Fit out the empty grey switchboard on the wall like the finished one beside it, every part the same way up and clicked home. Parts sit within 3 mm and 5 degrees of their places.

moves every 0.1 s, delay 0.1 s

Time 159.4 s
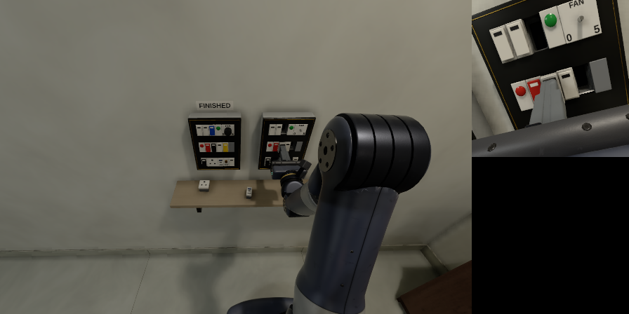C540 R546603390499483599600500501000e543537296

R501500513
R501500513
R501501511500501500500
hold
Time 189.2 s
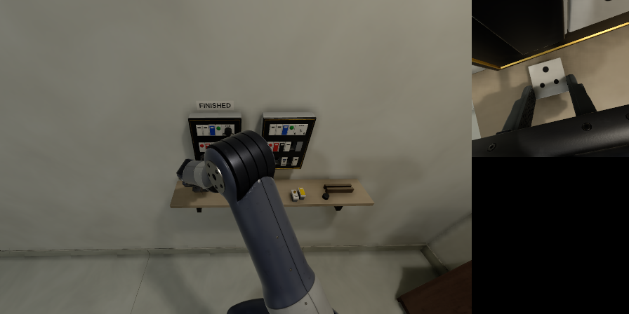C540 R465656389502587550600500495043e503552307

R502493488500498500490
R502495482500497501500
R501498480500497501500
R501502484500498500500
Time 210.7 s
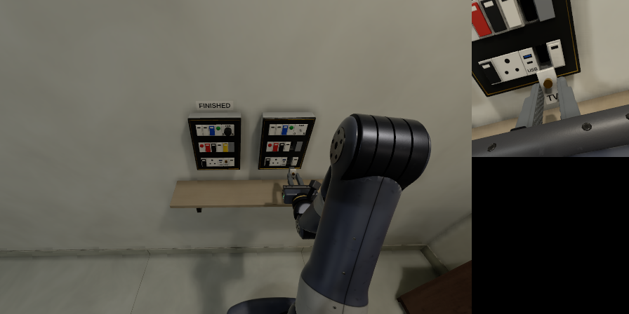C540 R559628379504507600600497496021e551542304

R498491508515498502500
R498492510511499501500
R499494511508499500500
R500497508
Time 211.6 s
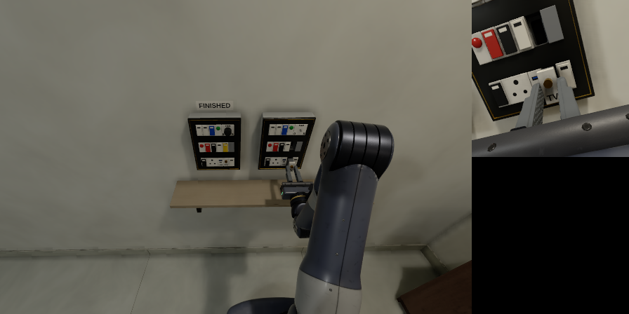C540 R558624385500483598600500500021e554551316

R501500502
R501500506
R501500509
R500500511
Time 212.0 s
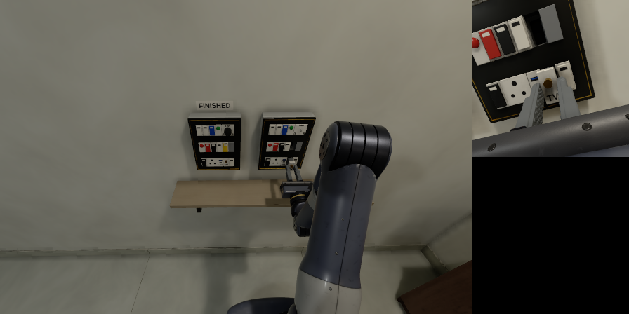C540 R558624387500482598600500500021e555552317

R500500510
R500499510500501500500
R500499509
R500499507
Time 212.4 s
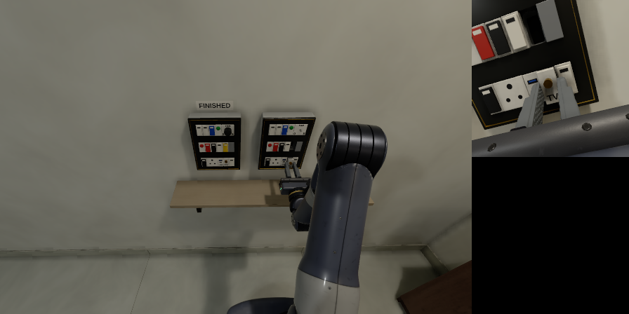C540 R558625391500482598600500500021e554552318

hold
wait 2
R501499502
R501499501500500500510
R501499501500500500507
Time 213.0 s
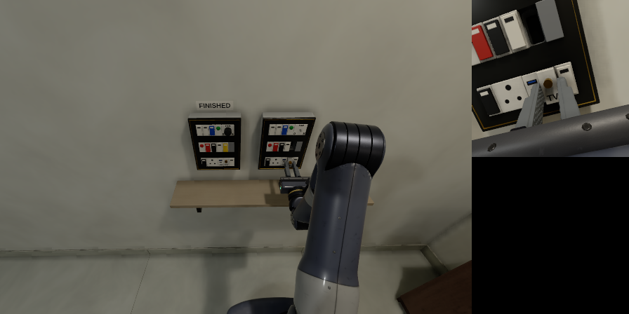C540 R558625392500482598600500500021e553553318

hold
hold
hold
R501502497494500500500
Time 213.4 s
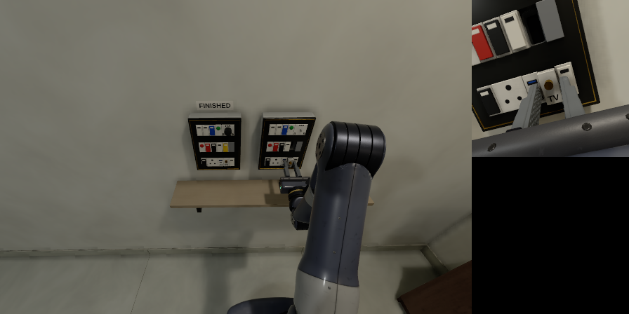C540 R558625392500482598600500500027e553552318

R501504493488500500500
R500506491486499500500
R500506490487499500500
R500503493492500500500
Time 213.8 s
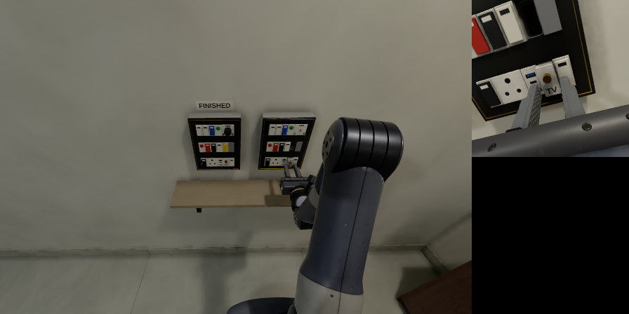C540 R558627389499498600600500501028e553547311

R500501497
R500500500499500500500
R501500500499500500472
R500499499500500500500
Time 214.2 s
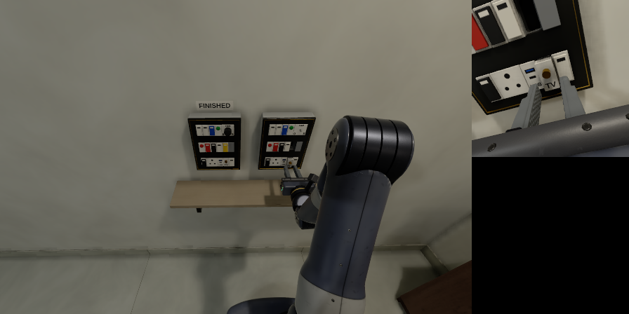C540 R558627388500503600600500500027e552544307

R500499499
hold
hold
hold
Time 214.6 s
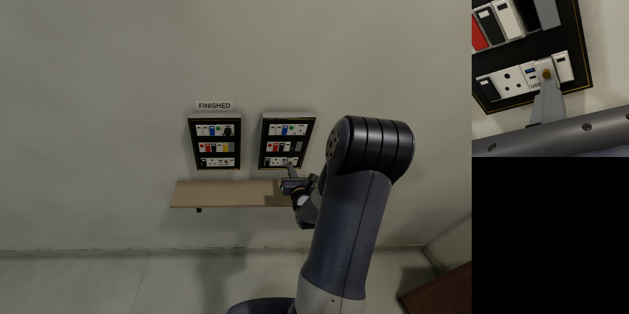C540 R558627388500503600600500500000e552544307

R500500500
R500500504
R500499509
R500499510
R500500509
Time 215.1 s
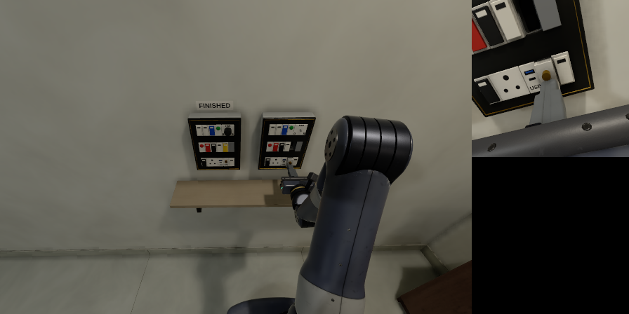C540 R558627390500503600600500500000e552545308

R500500511
R501501513
R501501515
R500501516
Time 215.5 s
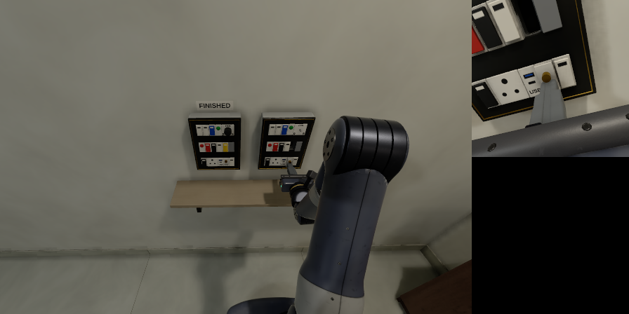C540 R558627393500503600600500500000e552545310

R500501516
hold
hold
R500500501
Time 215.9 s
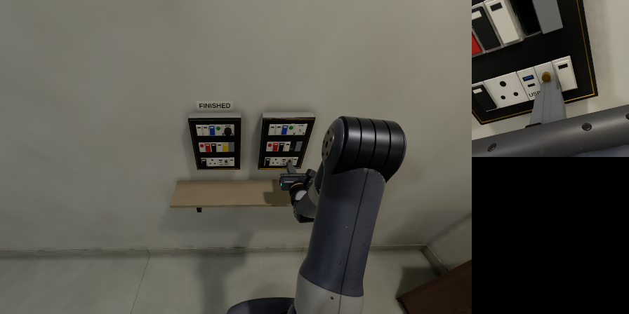C540 R558627394500502600600500500000e551546310

R500499491498500500500
R501501482494501500500
R503502477489501499531
R505503480486503496500
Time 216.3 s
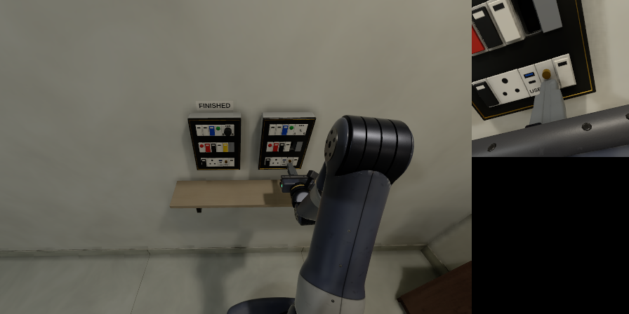C540 R558627390500506600600500500000e551543306

R506505485484505494500
R506507489482505494500
R508508490482505494500
R509509491481504495500
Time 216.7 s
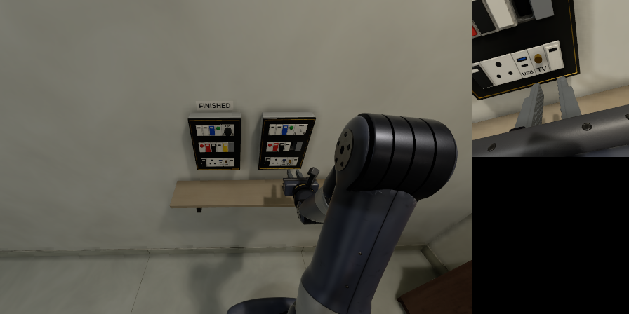C540 R560629383507529596600493495026e547536292

R509510492481504497500
R510511493481504498500
R510511495481503499500
R509509497484502500500
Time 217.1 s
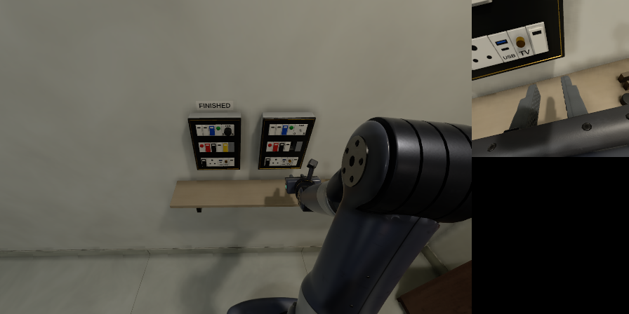C540 R564633380514553584599486492031e545533284

R506507498488501500500
R506506498490501500500
R507506497490502500500
R507507498487501501500
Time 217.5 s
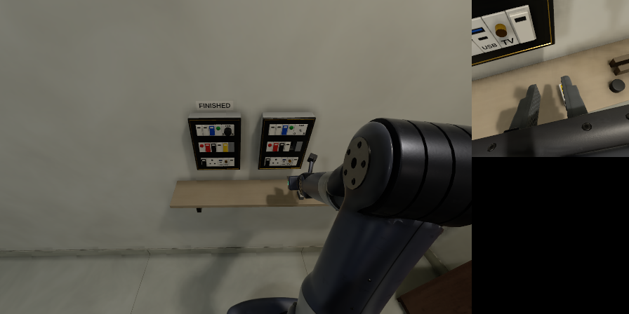C540 R566637379516568571599484493031e545533283

R508509498484501503500
R508511499482501505500
R508511499481501505500
R507511500481500507500
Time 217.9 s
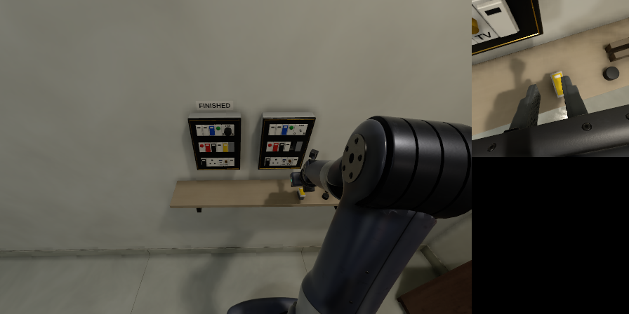C540 R569641378514583554599487494031e546534287

R506511500482499508500
R506511500484499508500
R505511501486499506500
R504513503488499503500
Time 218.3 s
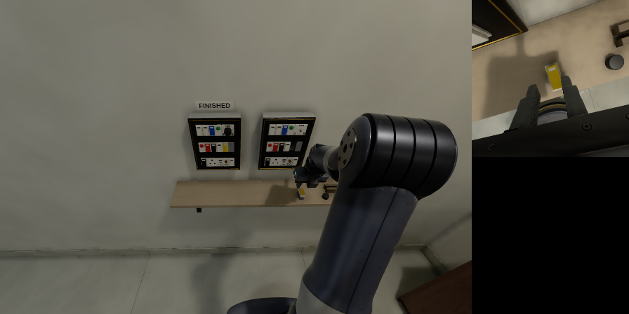C540 R572645378503595530600497498031e550538297

R503514505491500501500
R502510503
R501503500499500500500
hold
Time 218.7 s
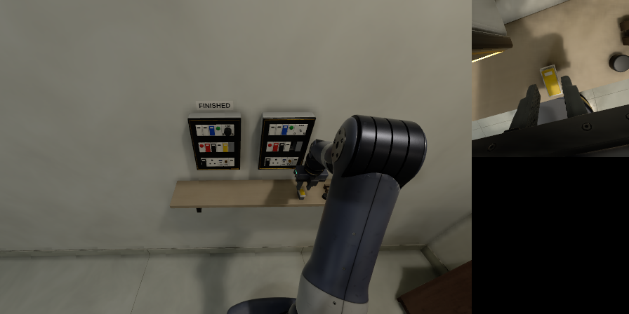C540 R573651380500598517600500498031e553543305

hold
R500505500
R500510500
R499513499
